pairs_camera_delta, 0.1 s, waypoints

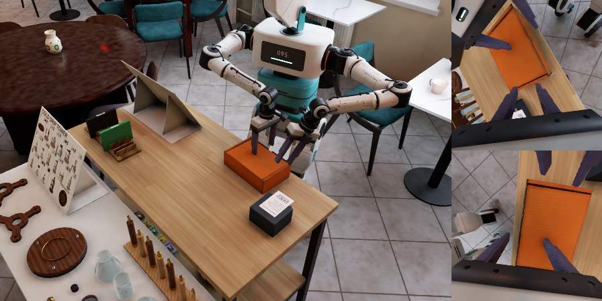R 162 -15 1664, -2 77 63, -76 40 -51, 92. L 232 39 1531, -42 74 52, 86 13 50, 50. Base. Camera 1943, 1 -77 -64

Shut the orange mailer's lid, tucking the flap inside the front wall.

R: position x=+0 y=-7 z=-6 rotation rx=+0.3 ry=+0.4 rz=-0.6 grip=+1 | L: position x=+0 y=+0 z=+0 rotation rx=-0.2 ry=-0.1 rz=+0.2 | base forward=+0 left=+0 turn_left=+0.0
